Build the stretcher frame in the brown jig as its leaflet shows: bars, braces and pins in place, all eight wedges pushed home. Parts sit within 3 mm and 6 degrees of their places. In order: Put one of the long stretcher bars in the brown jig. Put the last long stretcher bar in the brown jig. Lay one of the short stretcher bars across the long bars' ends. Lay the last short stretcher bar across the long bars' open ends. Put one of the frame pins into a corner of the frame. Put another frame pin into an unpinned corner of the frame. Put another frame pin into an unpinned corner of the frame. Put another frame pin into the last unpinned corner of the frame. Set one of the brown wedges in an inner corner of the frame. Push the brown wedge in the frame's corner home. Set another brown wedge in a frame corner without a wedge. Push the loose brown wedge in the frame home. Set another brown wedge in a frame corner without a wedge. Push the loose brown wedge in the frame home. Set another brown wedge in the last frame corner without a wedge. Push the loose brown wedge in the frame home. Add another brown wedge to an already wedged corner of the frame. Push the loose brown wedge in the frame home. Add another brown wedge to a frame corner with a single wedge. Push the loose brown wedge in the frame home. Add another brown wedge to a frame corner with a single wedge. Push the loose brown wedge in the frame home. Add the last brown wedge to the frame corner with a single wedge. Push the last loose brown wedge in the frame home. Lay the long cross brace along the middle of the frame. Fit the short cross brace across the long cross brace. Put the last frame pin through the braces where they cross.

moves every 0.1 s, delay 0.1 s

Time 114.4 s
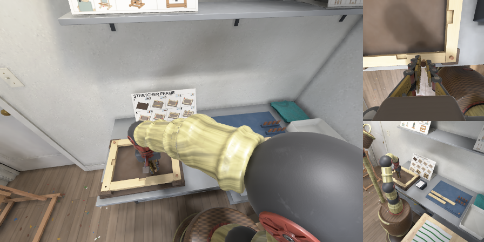C548 R462661317502600500599498514012e529536261

R435503485
R435505486
R435506486
R436508485
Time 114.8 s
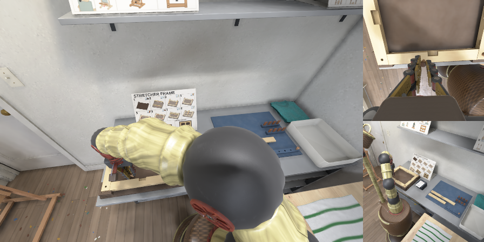C548 R434663311502600500599498514012e512542266

R436508485
R439509486
R445511488
R465516492
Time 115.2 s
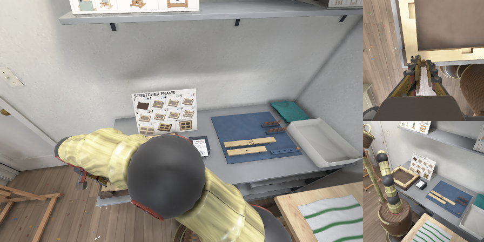C548 R411667306502600500599498514012e498548268

R485519496
R497512499
hold
hold
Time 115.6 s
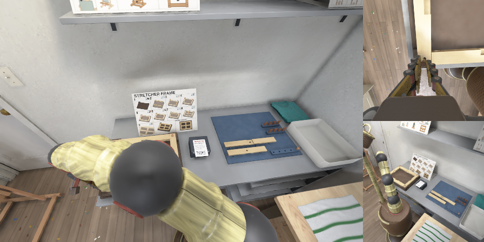C548 R405673305500600499599500514012e490554269

R500499499
hold
hold
R502498499
